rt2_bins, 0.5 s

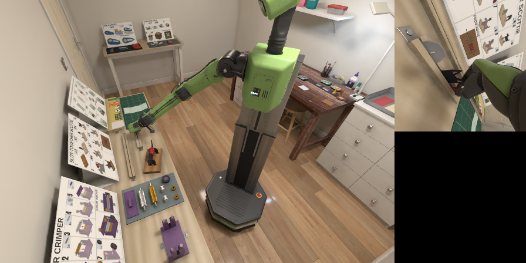R 254 -753 38, -37 -48 -80, 80 -61 0, 0, tips 15 39 125, 16 55 126, 6 44 74, -10 40 66. Base. Camera 867 105 940, -63 -36 -69, -49 87 0

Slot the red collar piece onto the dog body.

0 128 128 139 124 129 128 255 129 135 125 129 121 125 128 128 125 128 128 126 128 128 128
